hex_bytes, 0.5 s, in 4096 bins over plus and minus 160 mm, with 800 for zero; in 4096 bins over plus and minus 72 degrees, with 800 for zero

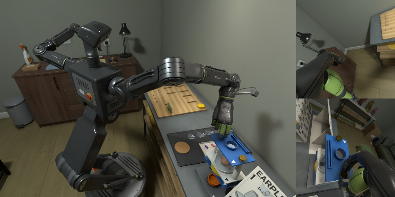R 313 539 546, -2 100 3, -34 2 -94, 32, tips 15 23 124, 24 70 125, 6 71 125, -10 40 66, -21 39 60. L -458 430 1395, 0 100 0, -67 0 -74, 96, tips 15 12 123, 21 -106 124, 4 -106 125, -13 -107 122, -28 -104 102. Base. Camera 815, -1 55 84, 100 3 0

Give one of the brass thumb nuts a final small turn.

7F780B6EB7FA7FC3D1AA18008008008008008008008008008008008008008008007FB800802800800800000800800800800800800800800800800800800800800800800800800
